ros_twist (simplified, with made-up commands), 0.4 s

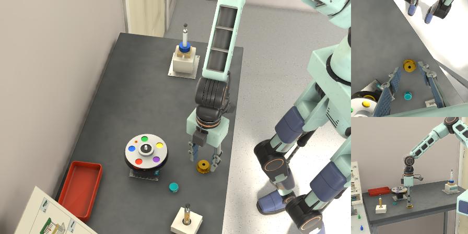R 489 37 43, 0 0 -100, -62 79 0, 52. Camera 817 684 1105, -22 -60 -77, -94 34 1

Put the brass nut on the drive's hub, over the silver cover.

twist: {linear: {x: 0.001, y: 0.000, z: -0.033}, angular: {x: 0.00, y: 0.00, z: 0.00}}
gripper: {position: 0.051}
